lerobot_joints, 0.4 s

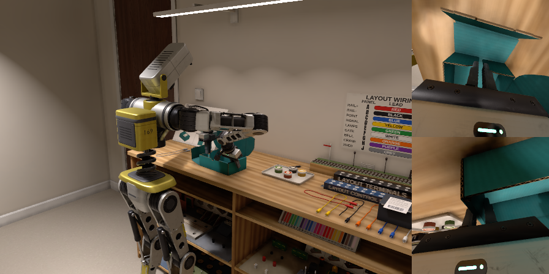R joints 84 43 -115 116 38 -64 96, 456 -161 41, 52 -1 -86, 5 100 2, 17. L joints 79 22 -93 85 81 -82 -29, 469 64 69, -1 -1 -100, 100 -5 -1, 10. Torso joints 470. Base. Camera -851 -1157 647, 70 66 -26, 68 -73 -1
{"right_j1.pos": 84.1, "right_j2.pos": 42.8, "right_j3.pos": -115.2, "right_j4.pos": 116.2, "right_j5.pos": 37.9, "right_j6.pos": -64.3, "right_j7.pos": 96.3, "right_grip.pos": 15, "left_j1.pos": 78.9, "left_j2.pos": 21.6, "left_j3.pos": -92.5, "left_j4.pos": 84.7, "left_j5.pos": 80.9, "left_j6.pos": -82.3, "left_j7.pos": -29.1, "left_grip.pos": 9, "t1.pos": 469.9, "forward.pos": 0.0, "left.pos": 0.0, "turn_left.pos": 0.0}

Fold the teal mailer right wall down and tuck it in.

{"right_j1.pos": 84.2, "right_j2.pos": 42.3, "right_j3.pos": -115.3, "right_j4.pos": 115.9, "right_j5.pos": 38.0, "right_j6.pos": -65.2, "right_j7.pos": 96.0, "right_grip.pos": 7, "left_j1.pos": 78.1, "left_j2.pos": 21.3, "left_j3.pos": -93.2, "left_j4.pos": 83.9, "left_j5.pos": 80.5, "left_j6.pos": -81.8, "left_j7.pos": -29.3, "left_grip.pos": 12, "t1.pos": 469.2, "forward.pos": 0.0, "left.pos": 0.2, "turn_left.pos": 0.0}
